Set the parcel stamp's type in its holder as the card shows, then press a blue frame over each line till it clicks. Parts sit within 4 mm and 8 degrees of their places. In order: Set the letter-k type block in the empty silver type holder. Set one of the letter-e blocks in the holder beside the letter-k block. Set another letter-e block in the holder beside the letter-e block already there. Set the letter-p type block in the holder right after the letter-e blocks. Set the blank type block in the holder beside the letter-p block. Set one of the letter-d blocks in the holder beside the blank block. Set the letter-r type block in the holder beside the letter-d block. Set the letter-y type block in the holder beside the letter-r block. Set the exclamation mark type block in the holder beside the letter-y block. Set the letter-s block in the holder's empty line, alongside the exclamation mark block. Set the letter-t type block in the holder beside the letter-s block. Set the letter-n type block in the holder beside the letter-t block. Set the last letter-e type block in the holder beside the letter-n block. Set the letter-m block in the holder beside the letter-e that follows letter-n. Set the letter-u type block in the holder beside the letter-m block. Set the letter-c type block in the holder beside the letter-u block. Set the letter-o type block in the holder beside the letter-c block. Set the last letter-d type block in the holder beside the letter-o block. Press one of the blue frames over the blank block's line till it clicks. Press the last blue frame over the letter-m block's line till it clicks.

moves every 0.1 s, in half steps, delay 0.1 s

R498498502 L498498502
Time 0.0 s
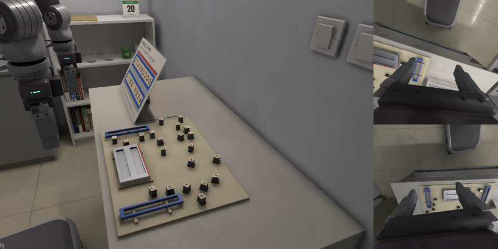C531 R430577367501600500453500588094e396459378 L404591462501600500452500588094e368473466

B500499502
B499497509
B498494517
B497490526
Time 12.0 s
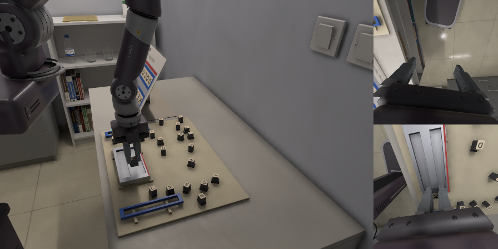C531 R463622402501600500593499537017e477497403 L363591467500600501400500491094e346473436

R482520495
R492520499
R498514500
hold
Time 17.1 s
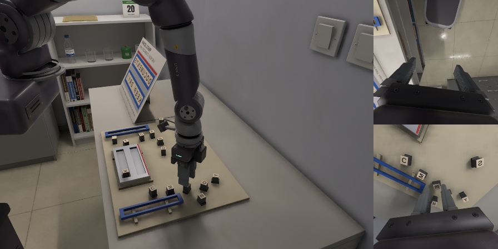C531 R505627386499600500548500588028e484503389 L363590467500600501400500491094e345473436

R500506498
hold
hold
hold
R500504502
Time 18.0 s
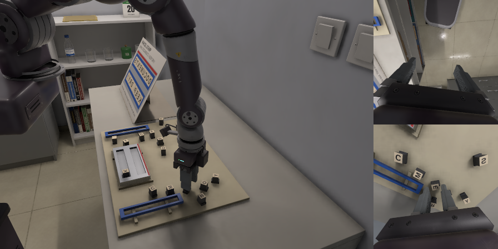C531 R507631386500600500548500588028e485509389 L363591467500600501400500491094e345473436

R498512500500502500484
R498504500
hold
hold
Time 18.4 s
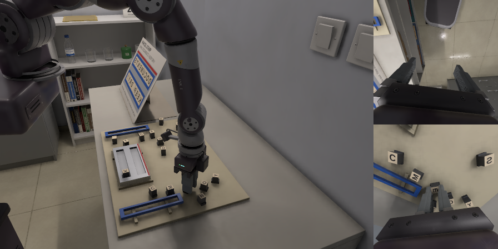C531 R507634386500600500549500587017e486510389 L363591467500600501400500491094e345473436

R498496500
R498488500
R498476500
R496456501
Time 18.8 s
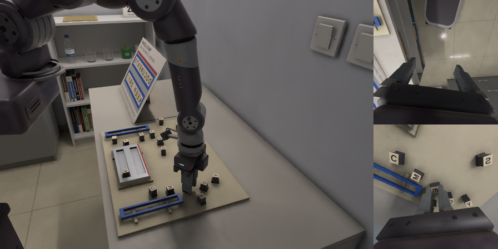C531 R507632386500600500549500587017e486509389 L363591467500600501400500491094e345473436

R487444504500498500500
R466454509500496500500
R443470518500496500500
R419484531500494500500
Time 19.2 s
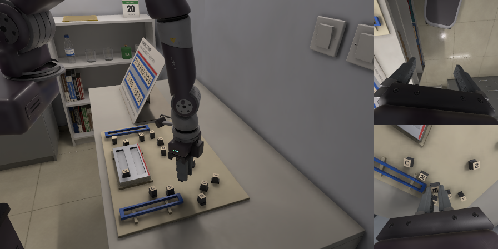C531 R502623388501600500547500588017e482500390 L363591467500600501400500491094e345473436

R400494536500488502500
R400498534500476502500
R415498530500462502500
R434498523502442500500
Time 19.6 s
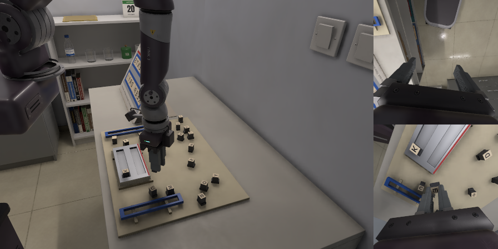C531 R482622395501600499534500594017e479495395 L363591467500600501400500491094e345473436

R451498517502422500500
R460500512500406500500
R464500511500398500500
R464498511500394500500
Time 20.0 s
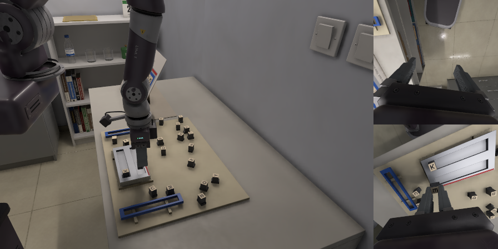C531 R470622400501600500462500593017e477495400 L363591467500600501400500491094e346473436

R466498511500394500500e504504517 Le500500498
R466498511500392502500
R466498511500394500500
R466498509502394500500
